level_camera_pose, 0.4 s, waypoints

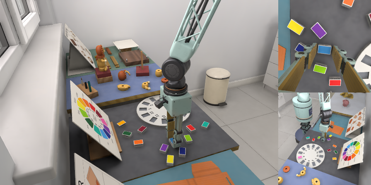R 116 631 673, 0 100 0, -28 0 96, 49. Base. Camera 664, -3 50 86, 100 6 0
R529658418500600500472500596049 B500500500

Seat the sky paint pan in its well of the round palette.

R529657418500600500471500596031 B500499500
